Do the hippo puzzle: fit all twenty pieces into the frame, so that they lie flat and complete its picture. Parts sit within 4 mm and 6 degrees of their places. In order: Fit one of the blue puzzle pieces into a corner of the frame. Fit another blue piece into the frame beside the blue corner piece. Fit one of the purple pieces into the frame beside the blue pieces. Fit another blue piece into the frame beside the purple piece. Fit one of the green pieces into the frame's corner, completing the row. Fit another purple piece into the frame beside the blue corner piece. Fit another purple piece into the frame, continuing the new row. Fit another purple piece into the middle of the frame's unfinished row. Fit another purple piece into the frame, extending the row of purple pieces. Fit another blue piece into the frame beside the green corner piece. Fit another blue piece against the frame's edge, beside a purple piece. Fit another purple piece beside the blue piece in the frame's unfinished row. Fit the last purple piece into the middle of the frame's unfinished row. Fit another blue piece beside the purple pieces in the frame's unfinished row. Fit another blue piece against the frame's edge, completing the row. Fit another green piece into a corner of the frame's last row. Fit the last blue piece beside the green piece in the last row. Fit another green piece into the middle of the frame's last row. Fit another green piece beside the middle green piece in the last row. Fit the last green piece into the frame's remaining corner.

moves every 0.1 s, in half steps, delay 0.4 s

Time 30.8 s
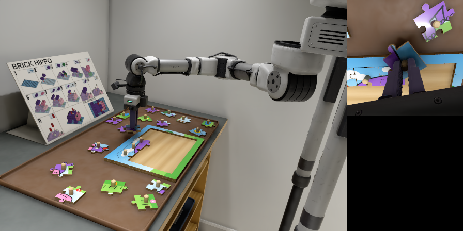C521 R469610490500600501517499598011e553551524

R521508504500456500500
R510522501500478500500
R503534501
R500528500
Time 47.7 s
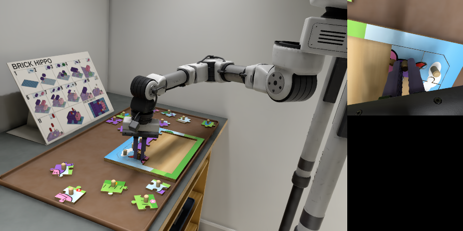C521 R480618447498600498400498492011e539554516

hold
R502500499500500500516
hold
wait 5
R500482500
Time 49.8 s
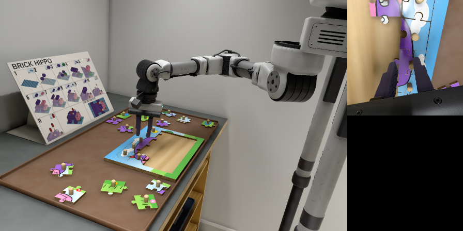C521 R481610477498600499400498509027e556548524

R502500620502520499500
R502498620502520499500
R502498620502520499500
R500498621502520499500
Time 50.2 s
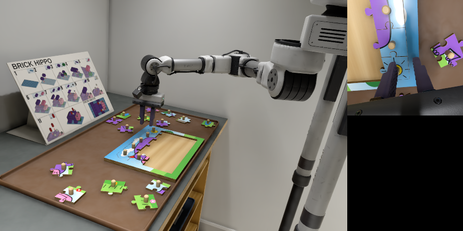C521 R481611503498600499403499524027e567547527

R499498619501520502500
R499498619501520502500
R500498621502520499500e476506495
R498498615502518499500
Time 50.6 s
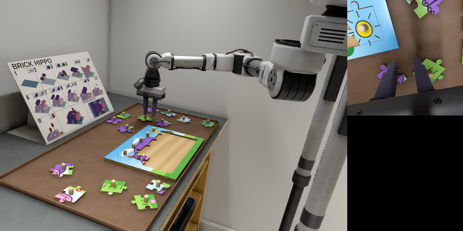C521 R482611529500600499408500538027e571546528

R500500605503516501500
R499498584503514501500
R500498558502510499500
R498498532
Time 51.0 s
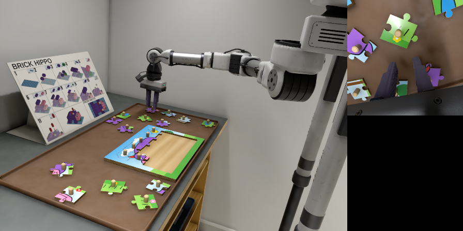C521 R482610554500600499414500551027e568546528

hold
R498500501
hold
hold
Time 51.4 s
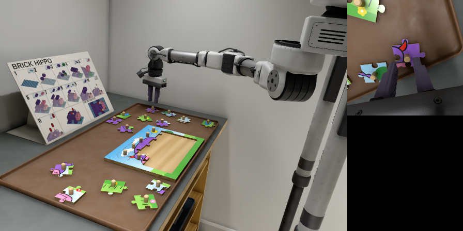C521 R483610571500600500419500559027e560546526

R500516500
R503540501
R503550501
R500544500
R500526500
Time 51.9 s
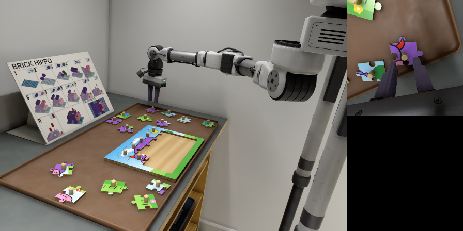C521 R482610571500600500419500559027e559546526

hold
hold
R500500500500502500473
hold
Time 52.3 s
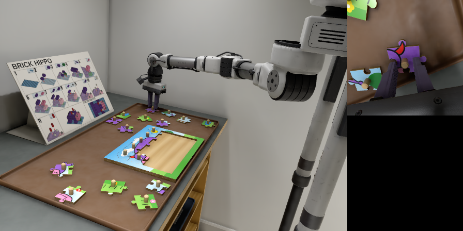C521 R483619571500600500419500559027e559550525

hold
hold
hold
hold
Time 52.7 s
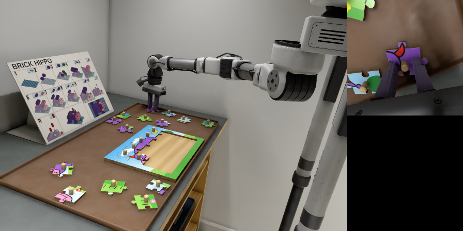C521 R483620571500600500419500559027e559551525

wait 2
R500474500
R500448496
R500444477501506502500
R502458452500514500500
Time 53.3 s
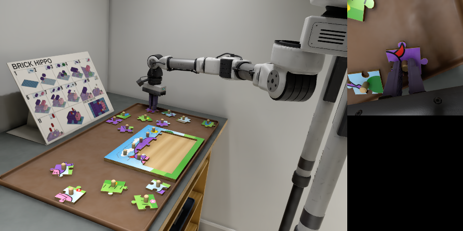C521 R483621571500600500420500559011e559551525

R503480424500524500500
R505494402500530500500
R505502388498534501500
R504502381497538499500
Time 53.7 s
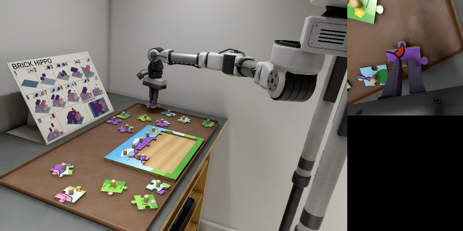C521 R483611568500600501422499562012e561547526

R505504379497538499500
R504502377500538500500e510508501
R504502377500538500500e504514500
R504502377499538498500e495512499
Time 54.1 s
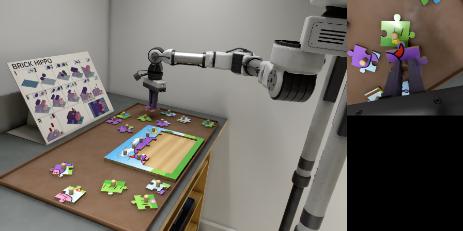C521 R483609550499600501435499576011e570545528

R503502380498538501500e485508498
R505502379498538501500
R505500379500538500500
R502500378500538500500
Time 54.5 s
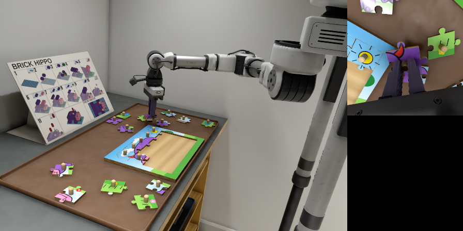C521 R484609521500600501462499592011e573547528

R503502380500540500500
R504502381497538499500
R504500386498536501500
R503500396500532500500e439514480
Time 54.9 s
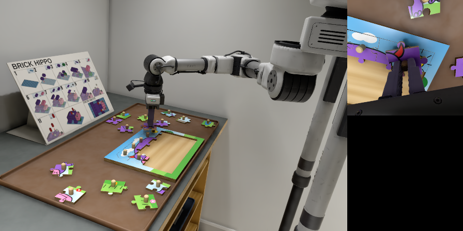C521 R485609494500600501489499599011e569548528

R502502422500526500500
R501508451500518500500
R500524477
R500536493
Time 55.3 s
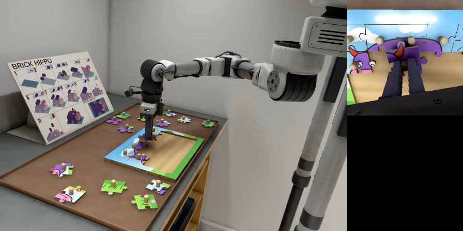C521 R485609469500600501516499599011e557549525

R500526500
R500510500
hold
R500500500
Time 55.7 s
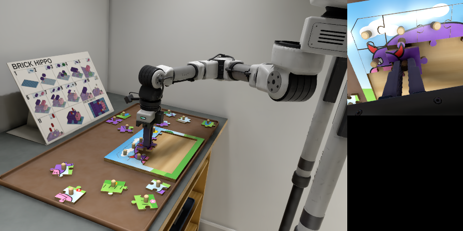C521 R485613460500600501526499596011e550552522

R498500501500502500500
R498500501499506505500
R500500500498508508500
R500504500499506505500
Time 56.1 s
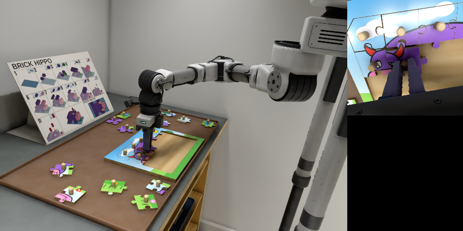C521 R485615460500600501526499596011e550554522

R500510500
R500514500
R500512500
hold
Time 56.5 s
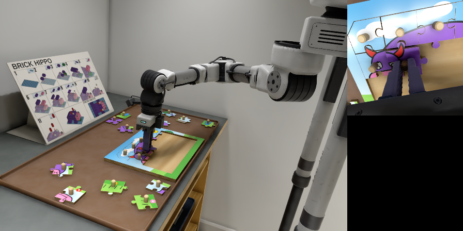C521 R485615460497600500530501595011e551554522

hold
R498500501500500500516
hold
R500500500
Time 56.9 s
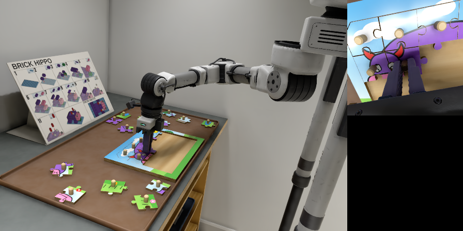C521 R485618460496600500531501595011e552556522

hold
hold
hold
R500496500
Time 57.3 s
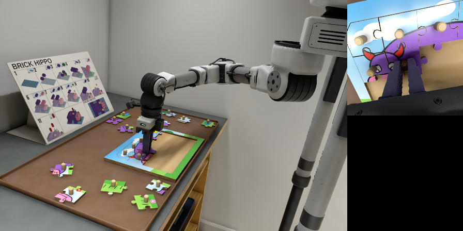C521 R485618460496600500531501595011e552556522

R500476500
R498456504500502500500
R486462520500508500500
R473480541500514500500
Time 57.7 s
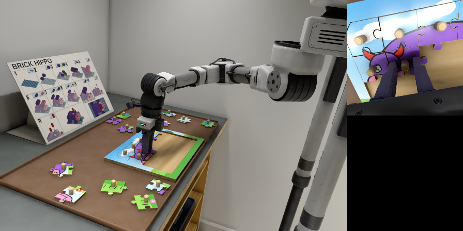C521 R485618460496600500531501595027e552556522

R458494569502522499500
R444498589502530499500e503502501
R436498603499534498500
R432500608499536498500
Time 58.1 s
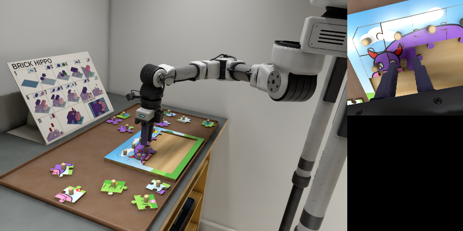C521 R483611463496600500534501594027e552552523

R431498611500536500500
R430498609500536500500
R429498612500538500500
R430500609502536499500
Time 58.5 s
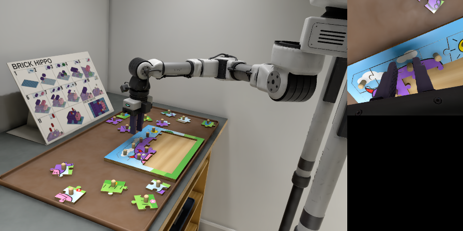C521 R471610483498600500554501584027e552552523

R435500602502534499500
R440498591500532500500
R454498571501524502500
R469498549501516502500
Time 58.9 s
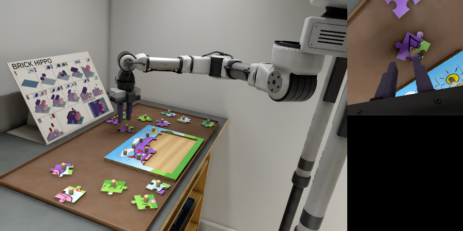C521 R457610507500600500575500566027e547550521

R484498524
hold
R498500501
hold
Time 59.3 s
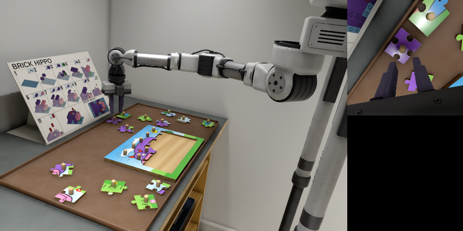C521 R446611524501600499587500550027e536549515

hold
R500524500
R501546502
R500550500
R500538500
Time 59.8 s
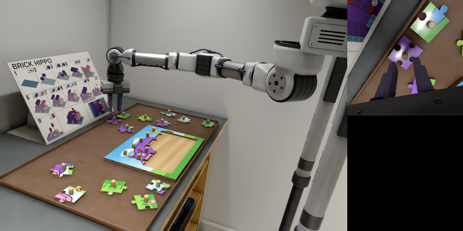C521 R445610526500600500588500548027e533549514

R500522500
hold
hold
R500500500500500500473
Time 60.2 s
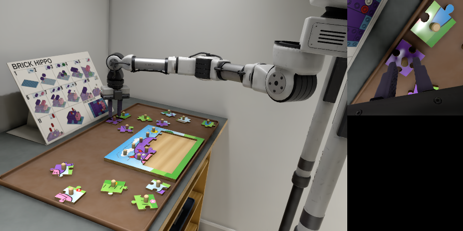C521 R445618526500600500588500548027e533552513

hold
hold
hold
hold
hold
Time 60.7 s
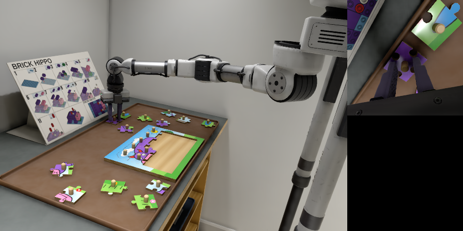C521 R445620526500600500588500548027e533553513

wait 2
R502474499
R502448496502498499500
R509444488500482500500
R519460477500462500500
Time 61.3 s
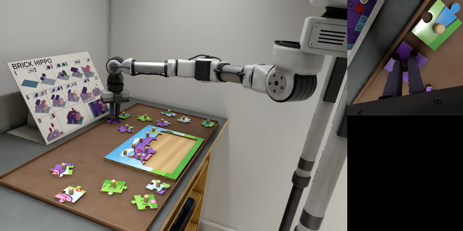C521 R445620526500600500588500548011e533553513

R531480465499438498500
R541492455499420498500
R547500446499408498500e547506524
R550502443499404498500e543508521
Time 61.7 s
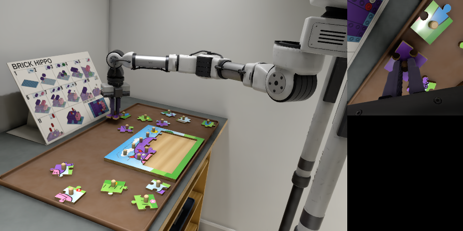C521 R446612525500600500585500552011e534549514

R551502442499402498500
R551502442499400498500
R550502443499400498500
R550502443499400498500
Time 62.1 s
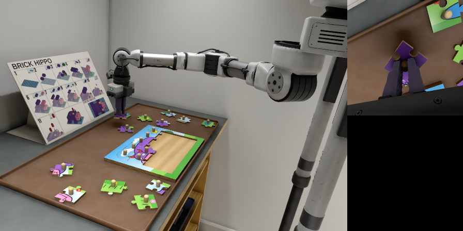C521 R454609516500600501545499589011e543548519

R551500444499402498500
R550500443499402498500
R550500443499400498500e522502506
R550502443498400497500
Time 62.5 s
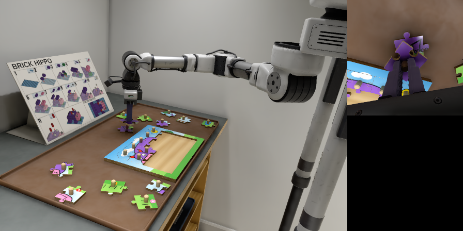C521 R464610503500600501473499596011e552548523

R550502443499402498500
R550502443499402498500
R547500446499406498500
R543500451499416498500
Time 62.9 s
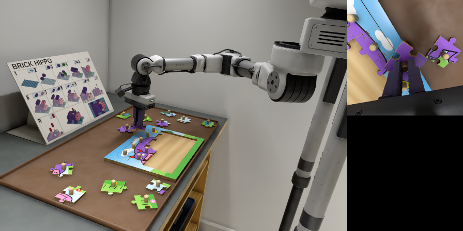C521 R475609491499600501415499553011e558547525

R532502464499436498500e505500501
R521508476499458498500e503508501
R510524489499480498500
R502536496500494500500
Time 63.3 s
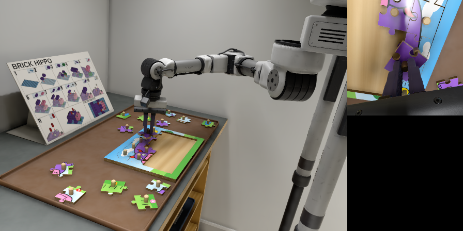C521 R485610479499600500401499484011e561546526

R500526500
R500508500500500500500
hold
hold
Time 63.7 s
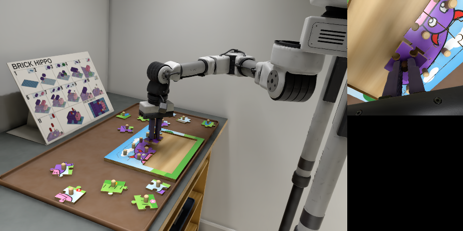C521 R490611473500600500412499452011e562547526

hold
R498502501
R498504501
R500506500
R500510500
R500512500
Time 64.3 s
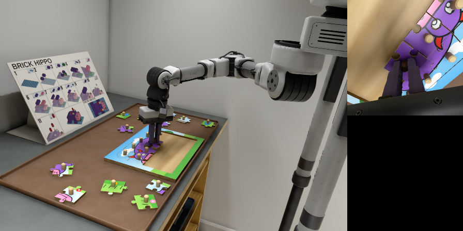C521 R490615473500600500413500451011e562548526

R498510501
R498506501
hold
hold
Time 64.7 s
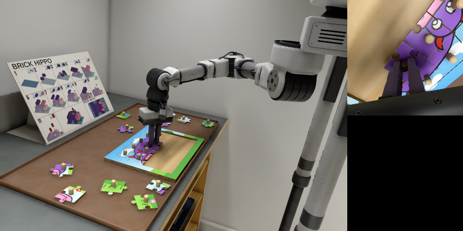C521 R490617473500600500413500451011e562549526

R502502499500502500516
hold
hold
hold
hold
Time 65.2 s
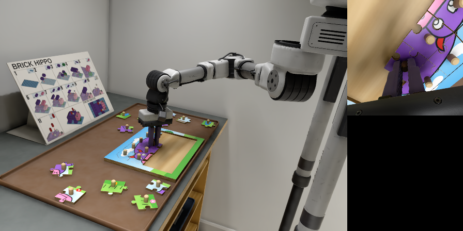C521 R490618473500600500413499451011e562550526

hold
R498490501
R498466501
R501454509
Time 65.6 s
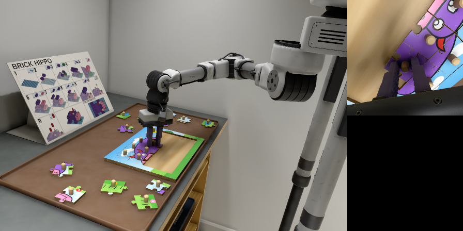C521 R490618473500600500412499452027e562550526

R503466528500502500500
R505484555500504500500
R508496584500508500500e552500509
R510500606500510500500e558502507
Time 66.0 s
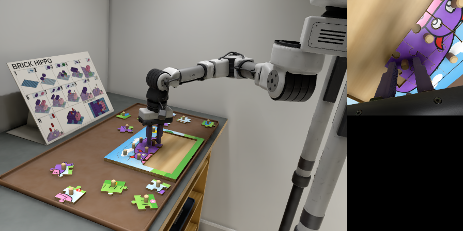C521 R490615473500600500412499452027e562548526

R509500618500510500500e557500506
R509498620500510500500
R510500622500510500500
R510500619500510500500
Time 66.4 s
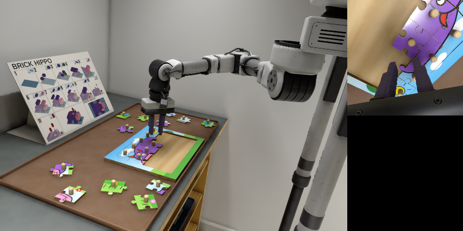C521 R491611484499600500411499454027e569545528

R510500610502510499500
R508498595503510501500
R505498571
R503500545500504500500
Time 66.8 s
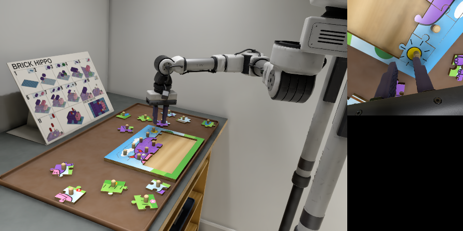C521 R493610506500600499408499461027e581545529

R502500520
R500500504
hold
hold
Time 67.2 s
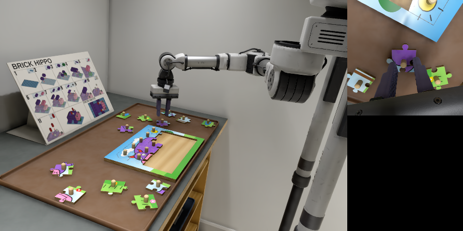C521 R495611530499600500406499467027e585544529

R499522498
R499542498
R498546501
R501536502e499526498
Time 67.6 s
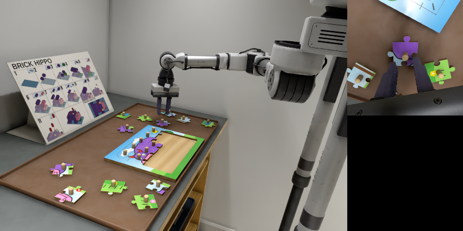C521 R496611533500600500405500468027e585544529

R500520500
hold
hold
R500500500500500500473
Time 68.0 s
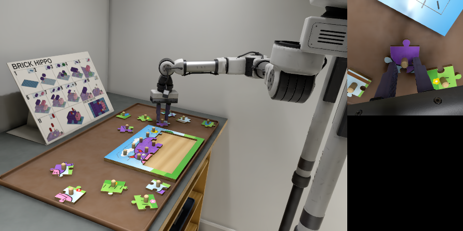C521 R495618533500600500405500468027e584547529

hold
hold
hold
hold
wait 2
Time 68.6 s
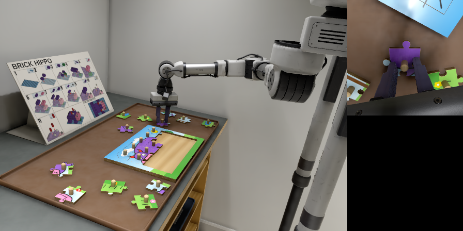C521 R495620533500600500405500468027e584550529

hold
R500474500
R500450496
R500448477500506500500
R500464453500514500500
R501482423500522500500
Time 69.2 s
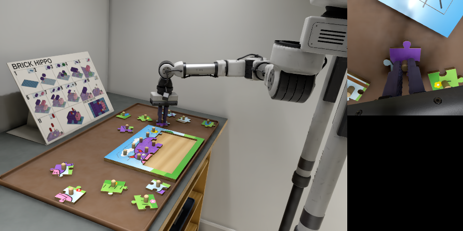C521 R495620533500600500405500468011e584550529

R502494401500528500500
R501500388500532500500
R499500382500534500500e474510499
R500500386500534500500
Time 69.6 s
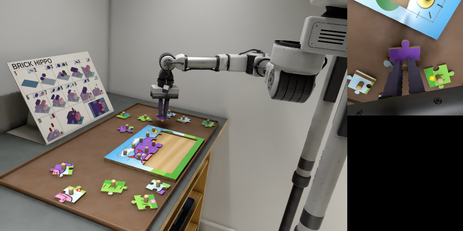C521 R495610528500600500404500473011e585545529

R499502396500530500500
R500506421500522500500
R500508449500516500500
R502522476
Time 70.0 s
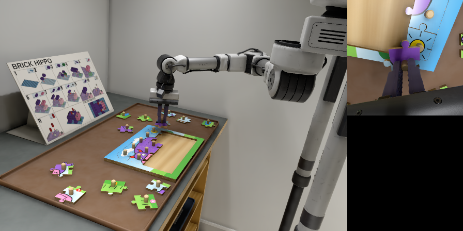C521 R495609505500600500400500495011e581545529

R500536493
R500528500
hold
R500500500
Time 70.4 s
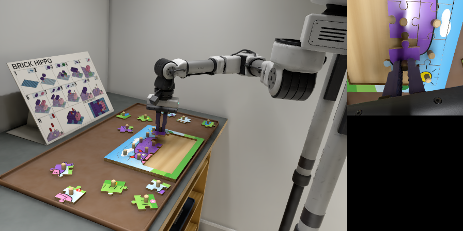C521 R495610487500600501401500513011e574546528

hold
R500500500500502500500
R500500500500508500500
R500502500500512500500
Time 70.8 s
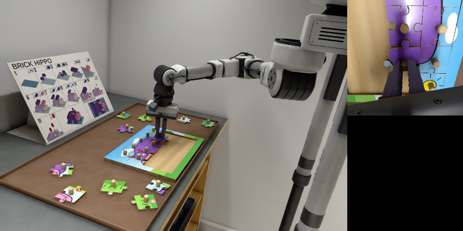C521 R495615486500600501401500514011e574549528

R500506500
R500510500500504500500
R500510500
R500510500
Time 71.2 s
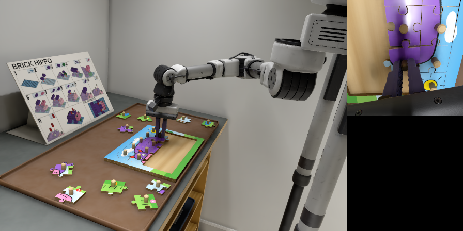C521 R495616486500600501402500517011e574549528

hold
hold
hold
R500500500500500500516
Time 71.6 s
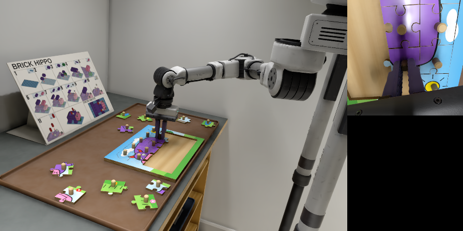C521 R495617486500600501402500520011e574550528

hold
hold
hold
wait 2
R500488500
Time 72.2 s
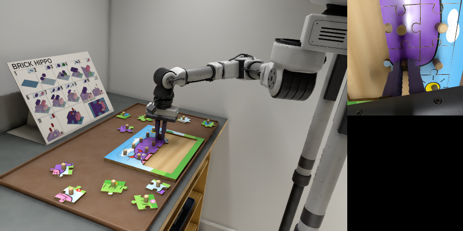C521 R495618486500600501402500520011e574550528

R499464498
R502456511
R502470531
R504488558
